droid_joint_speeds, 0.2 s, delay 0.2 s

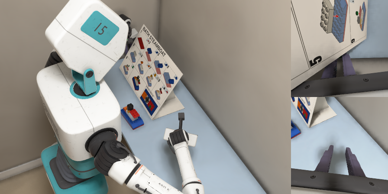R joints 61 59 -81 130 -132 52 33, 444 -104 151, 46 45 -76, 71 -71 0, 37. L joints 58 55 -61 44 -104 71 -104, 537 580 43, 14 3 -99, -99 1 -14, 15. Torso joints 389. Base. Camera -181 -829 1433, 34 58 -74, 87 -49 2

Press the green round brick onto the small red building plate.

[0.00, 0.00, 0.00, 0.00, 0.00, 0.00, 0.00, 0.71, 0.01, 0.17, 0.01, 0.28, 0.02, 0.11, 0.11, 1.00, 0.000, 0.000, 0.000, 0.00]
